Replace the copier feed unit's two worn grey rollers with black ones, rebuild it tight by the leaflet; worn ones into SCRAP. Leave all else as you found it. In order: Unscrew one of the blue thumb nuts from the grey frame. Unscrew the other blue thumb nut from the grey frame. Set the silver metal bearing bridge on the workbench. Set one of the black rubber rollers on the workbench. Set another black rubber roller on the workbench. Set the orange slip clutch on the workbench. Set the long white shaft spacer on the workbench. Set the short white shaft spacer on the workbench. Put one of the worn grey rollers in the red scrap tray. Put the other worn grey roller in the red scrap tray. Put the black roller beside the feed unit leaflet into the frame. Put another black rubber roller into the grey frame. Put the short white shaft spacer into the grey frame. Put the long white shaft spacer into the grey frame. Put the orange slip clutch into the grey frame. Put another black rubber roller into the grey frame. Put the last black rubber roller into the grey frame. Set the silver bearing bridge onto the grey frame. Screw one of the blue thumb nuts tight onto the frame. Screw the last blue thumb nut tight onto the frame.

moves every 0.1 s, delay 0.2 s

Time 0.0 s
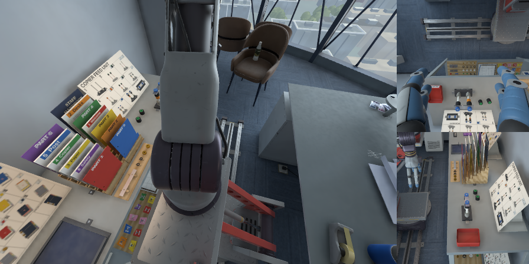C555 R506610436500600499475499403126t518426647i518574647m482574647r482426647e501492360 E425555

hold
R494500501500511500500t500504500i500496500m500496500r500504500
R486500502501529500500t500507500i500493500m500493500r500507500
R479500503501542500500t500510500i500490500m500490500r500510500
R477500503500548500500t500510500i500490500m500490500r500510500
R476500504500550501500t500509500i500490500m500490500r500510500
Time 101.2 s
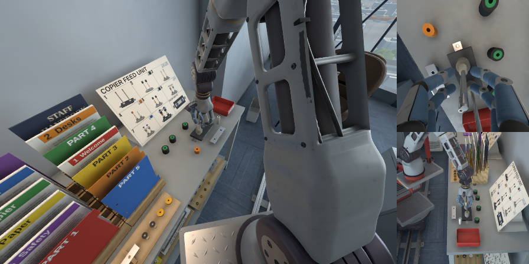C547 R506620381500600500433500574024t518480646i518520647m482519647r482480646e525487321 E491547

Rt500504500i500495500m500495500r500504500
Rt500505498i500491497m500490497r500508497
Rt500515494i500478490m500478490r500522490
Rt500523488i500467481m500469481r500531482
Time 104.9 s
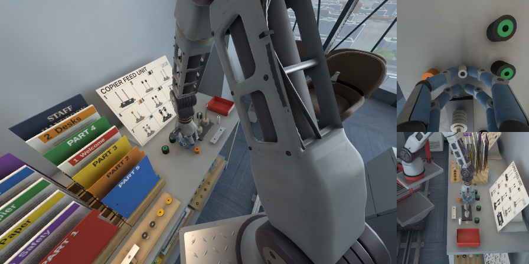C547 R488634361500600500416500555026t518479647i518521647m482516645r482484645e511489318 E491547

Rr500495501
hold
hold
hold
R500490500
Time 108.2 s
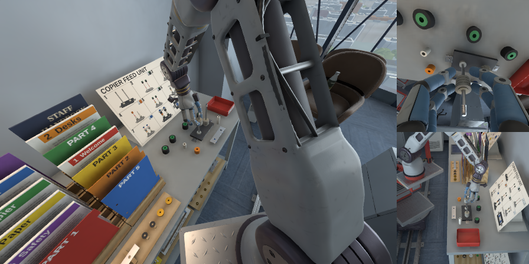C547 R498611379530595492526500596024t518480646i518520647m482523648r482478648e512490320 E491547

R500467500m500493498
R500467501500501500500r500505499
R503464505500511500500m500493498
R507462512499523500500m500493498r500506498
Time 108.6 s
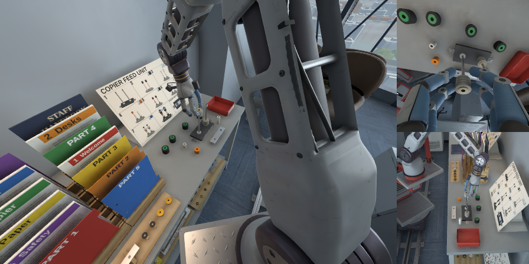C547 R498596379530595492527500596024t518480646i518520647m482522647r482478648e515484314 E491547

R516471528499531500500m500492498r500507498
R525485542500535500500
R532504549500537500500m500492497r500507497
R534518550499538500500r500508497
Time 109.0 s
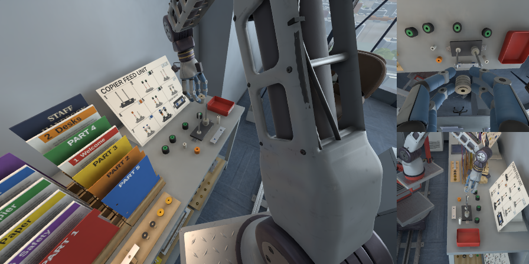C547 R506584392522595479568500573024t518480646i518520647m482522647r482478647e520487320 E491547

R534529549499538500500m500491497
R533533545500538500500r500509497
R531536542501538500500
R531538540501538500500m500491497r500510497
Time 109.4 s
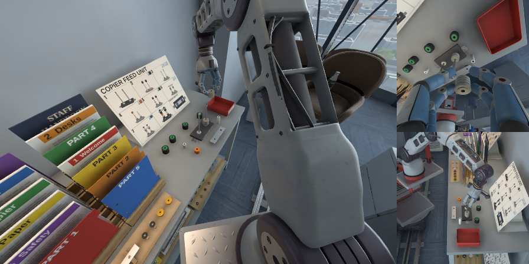C547 R518594410509595470595501531024t518480646i518520647m482521647r482478647e529506340 E491547

R530539537500538500500
R528540534500537500500m500490497
R522536525501531500500r500511497
R515529516501523500500
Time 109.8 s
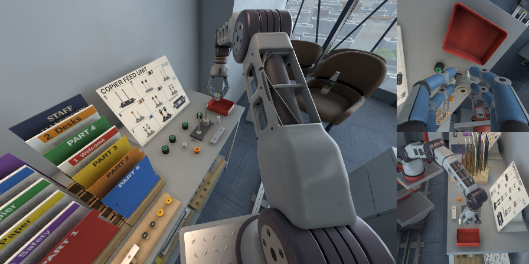C547 R531613427491595470595500470024t518480646i518520647m482521647r482478647e540527354 E491547

R507516508501513500500
R502506504m500489497r500512497
hold
hold
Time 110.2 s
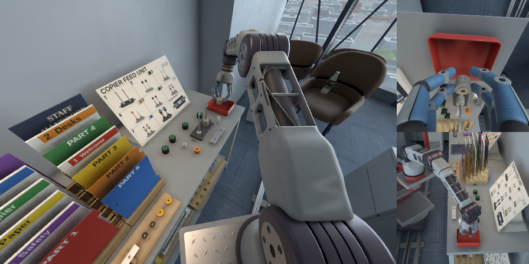C547 R534619430486595472589500455024t518480646i518520647m482521647r482478647e544534356 E491547

Rr500512497
Rm500488496r500513496
R500501499
R500509499
R500520500m500487496
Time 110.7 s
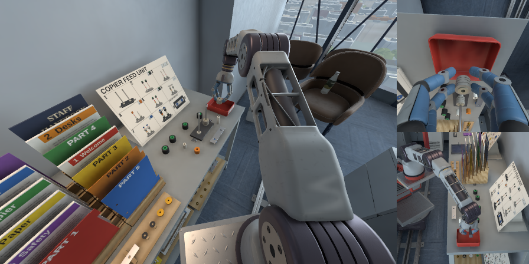C547 R534619430486595473589500455024t518480646i518520647m482522647r482478647e544534356 E491547

R499527500r500514496
R499526500
R499521499m500486496
R500514500t500499500i500502500m500488496r500513496
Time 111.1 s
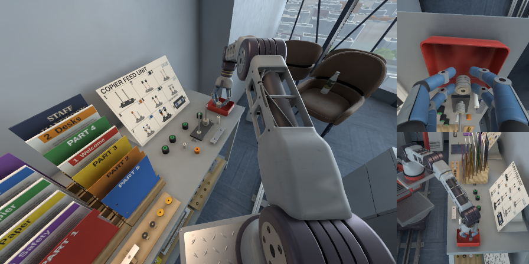C547 R534629430486595472589500455024t518480646i518520647m482522647r482479647e544539358 E491547

R500507500t500495500i500505500m500491496r500509496
R500505500t500492501i500508500m500496497r500504497
Rt500491500i500510500m500500497r500500497
Rm500501498r500499498
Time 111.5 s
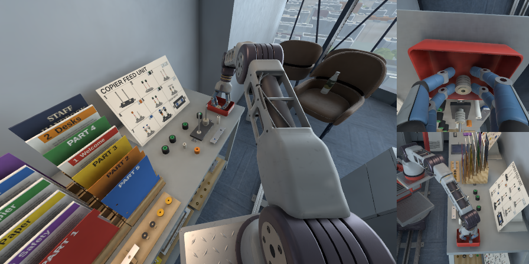C547 R534633430486595472589500455034t518474647i518524646m482522646r482478646e543541358 E491547

Ri500507500m500503499r500497498
Ri500505500m500503500r500496499
Ri500504500m500505501r500495501
Ri500503500m500506502r500494502
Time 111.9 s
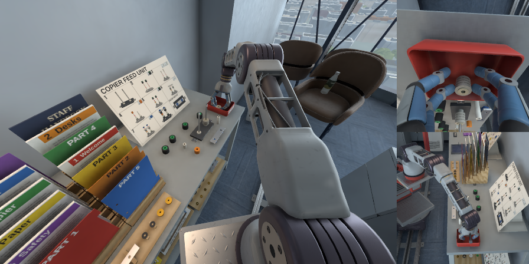C547 R534633430486595473589500455045t518470646i518531646m482525645r482476644e543541358 E491547

Rr500495502
R500493500
R500483500
R500475500i500499500
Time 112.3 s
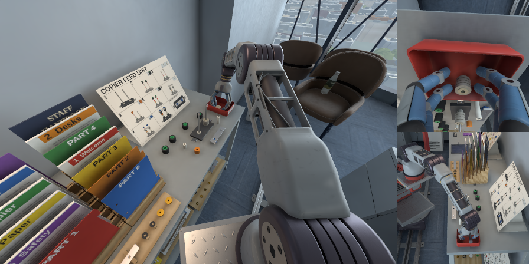C547 R534632430486595472589500455048t518469646i518533646m482530646r482470646e543540358 E491547

R499474500i500498500
R490475500500492500500
R477478500500481500500
R463484491500473500500
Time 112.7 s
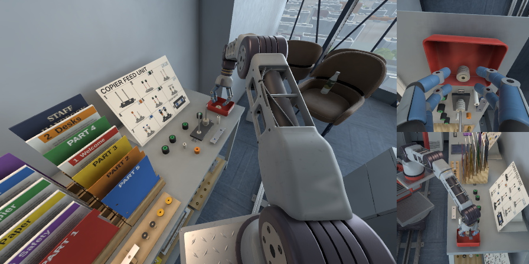C547 R531621430488595472593500463047t518469646i518532646m482530646r482469646e542535357 E491547

R456492478499468500500
R457497466500465499500
R463500459500464499500
R472502452500465500500
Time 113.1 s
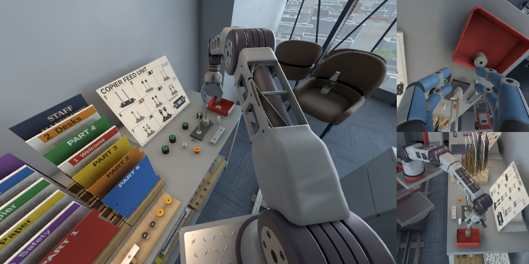C547 R514617419503595470600500510046t518469646i518532646m482530646r482469646e529527352 E491547

R481506449500466500500
R492511456500468500500
R501517467500472500500
R504520481499483500500
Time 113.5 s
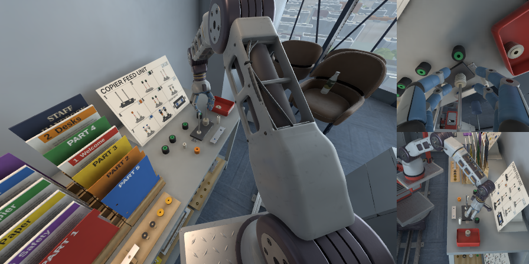C547 R508621400517595475583500556046t518469646i518531646m482530646r482469646e520510341 E491547

R502517493t500501500m500499500
R500515499500499500500t500504500i500496500m500496500r500504500
R500510500t500508500i500492500m500492500r500507500
R500507500t500505500i500489500m500495500r500510500
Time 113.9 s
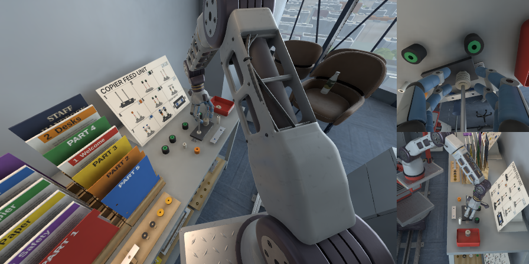C547 R509627397520595476577500564045t518471646i518531646m482530646r482470646e519510340 E491547

Rt500505500i500495500m500495500r500504500
Rt500504500i500495500m500495500r500504500
Rt500503499i500497499m500496499r500503499
Rt500510496i500484494m500483494r500516494
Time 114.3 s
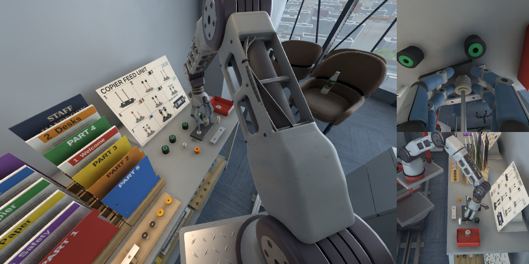C547 R509629397520595476577500564028t518478646i518522646m482523647r482477646e518510341 E491547

Rt500519492i500472487m500471487r500529487
Rt500520491i500471485m500467484r500533484
R500499500t500510496i500485493m500472487r500529488
R500490500t500488505i500517508m500499501r500501501
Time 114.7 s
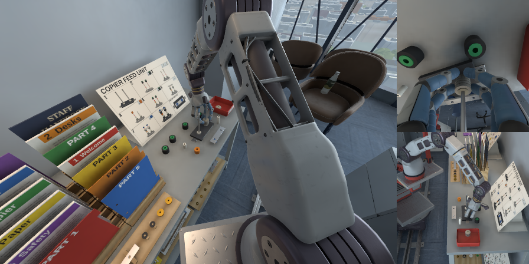C547 R509629397520595476577500564000t518492641i518503638m482521646r482479645e518510341 E491547

R500478500i500518508r500501502
R500470500i500517507
R500468500t500496502r500503501
R500468500m500496500r500504500
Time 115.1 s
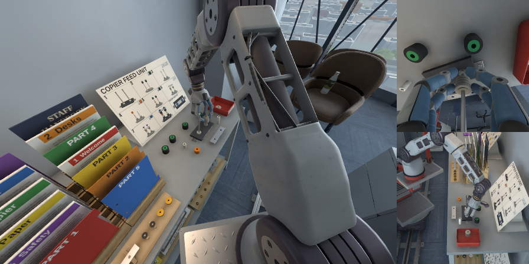C547 R509621397519595477577500564021t518481646i518517646m482523647r482477647e519506338 E491547

R500467500i500501500r500505499
R500467500m500495499
R500467500r500506498
R500468500m500494498
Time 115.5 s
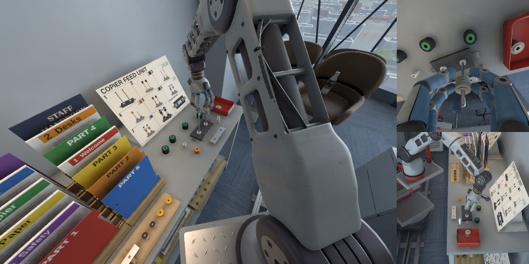C547 R509606397519595477577500564025t518480647i518520646m482522648r482478648e521500333 E491547

R500468500r500506498
R501470502500493500500m500493498r500506498
R503474504500484499500r500507498
R509486513500476499500m500493498r500507497
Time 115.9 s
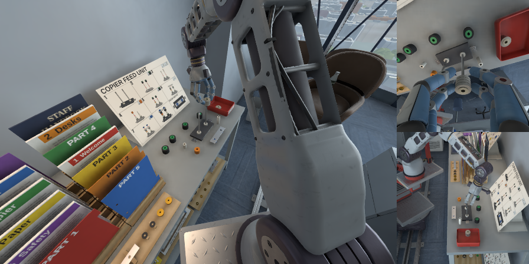C547 R509594398520595477574500567025t518480647i518520646m482522647r482478648e522495329 E491547

R516501525500471499500
R522514532500467500500m500492497r500508497
R525520533500464500500
R527523533500463499500m500491497
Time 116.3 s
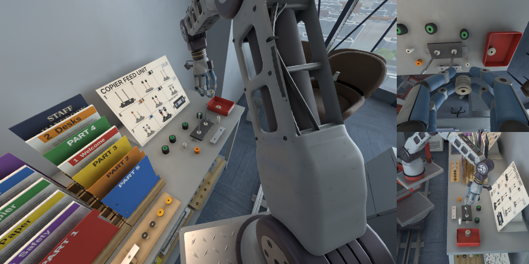C547 R515593407528595487541500591025t518480647i518520646m482522647r482478647e523496331 E491547

R527525533501463499500r500509498
R528526532501463500500
R528527531501462500500m500490497
R528528531501462499500
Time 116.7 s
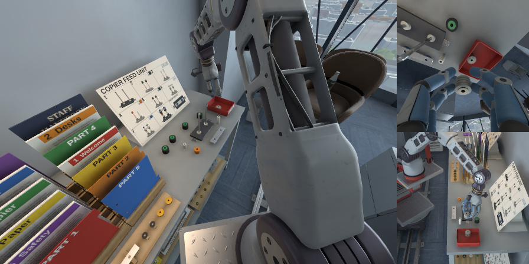C547 R527603421531595503488501599025t518480647i518520646m482522647r482478647e527501336 E491547

R528529530501463499500r500510497
R521528522501470500500m500489497
R513525512501478500500
R506516504501487500500r500511497
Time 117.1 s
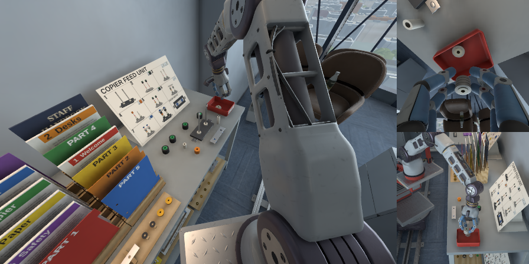C547 R538615433525595518441501580025t518480647i518520646m482522647r482478647e533507342 E491547

Rm500489496
Rm500488496r500512496
hold
hold
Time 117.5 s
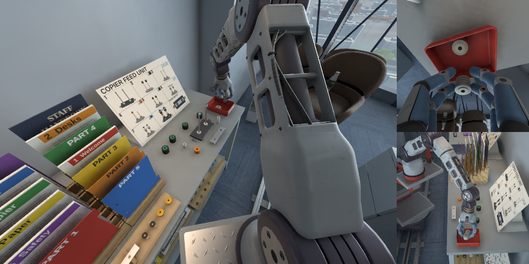C547 R539619435523595521432500573025t518480647i518520646m482521647r482478647e534508342 E491547

R500509500m500488496
R499520500m500487496r500513496
R499527500
R499526499
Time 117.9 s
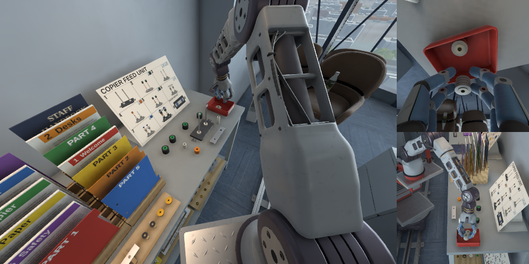C547 R539623435523595521432500573025t518480647i518520646m482521647r482478647e534510344 E491547

R500521499r500514496
R500514500t500499500i500501500m500488496r500512496
R500508500t500495500i500505500m500492497r500509496
R500504500t500492500i500508500m500496497r500504497
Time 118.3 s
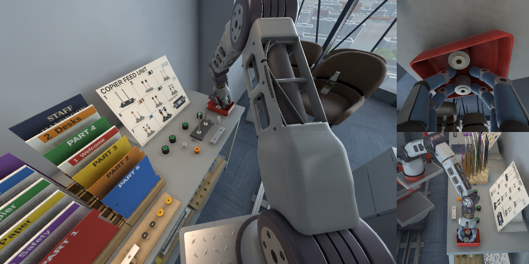C547 R539632435523595521432500573025t518480647i518520646m482521647r482478647e534514347 E491547

R500502500t500490500i500510500m500500497r500500497
Ri500507500m500501498r500498498
Rt500495500m500503499r500497499
Rt500496500m500504500r500496500
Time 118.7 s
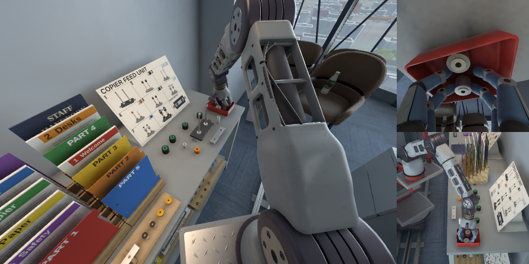C547 R539633435523595521432500573043t518471647i518530646m482523645r482477645e534515347 E491547

Rm500505501r500495501
Rm500506502r500494502
hold
R500492500
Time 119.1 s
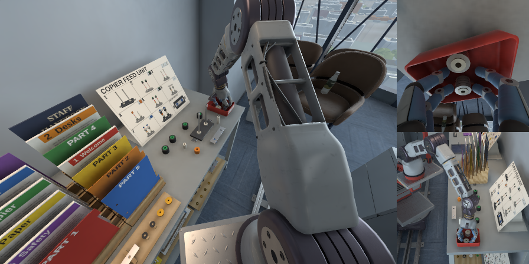C547 R539633435523595521432500573047t518468646i518531646m482528645r482472645e534515347 E491547

R500483500t500500501
R500475500t500501500
R499474500t500502500
R490475499500505500500
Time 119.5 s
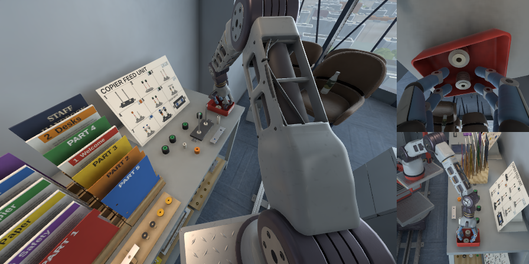C547 R539626435523595521432500573047t518468647i518531646m482530646r482470646e534512345 E491547

R478479498500511500500
R466486492499516500500
R459492485500518500500
R456496479500519500500
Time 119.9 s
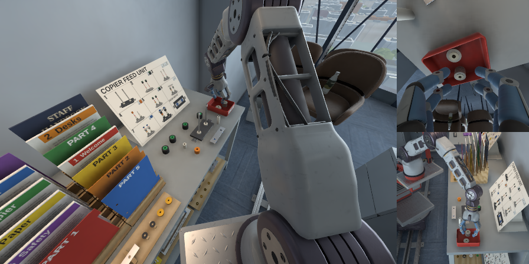C547 R531618433526595518443500582046t518469647i518531646m482530646r482469646e529509342 E491547

R458497476500519501500
R459499474499519501500
R460499473499519500500
R462500472499520500500
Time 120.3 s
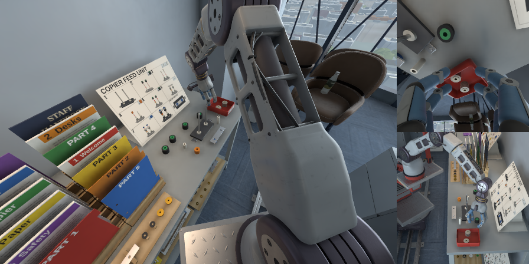C547 R513617423529595510468500595046t518469647i518531646m482530646r482469646e519508339 E491547

R463500471500520500500
R464500471500519500500
R464500470499519501500
R466501469499519501500
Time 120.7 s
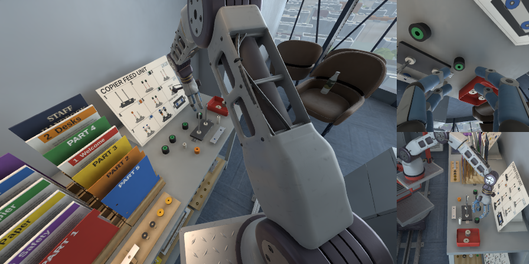C547 R495617409531595501500499600046t518469647i518531646m482530646r482469646e510507335 E491547

R467502468499519500500
R468502467500519500500
R469502467500520501500
R471501465499520501500
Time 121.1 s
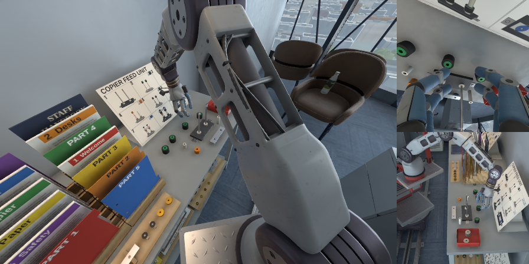C547 R482617396530595493524499597046t518469647i518531646m482530646r482469646e502507331 E491547

R472502464499519500500
R475503463500519500500
R478506462499519501500
R486510468499517501500
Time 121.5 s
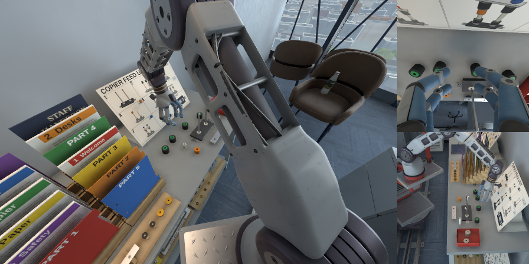C547 R469618379526595484554499584046t518469647i518531646m482530646r482469646e497504326 E491547

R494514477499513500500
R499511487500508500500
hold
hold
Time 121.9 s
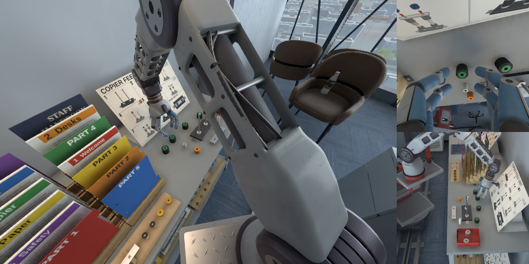C547 R466623370523595479567500574046t518469647i518531646m482530646r482469646e495503323 E491547

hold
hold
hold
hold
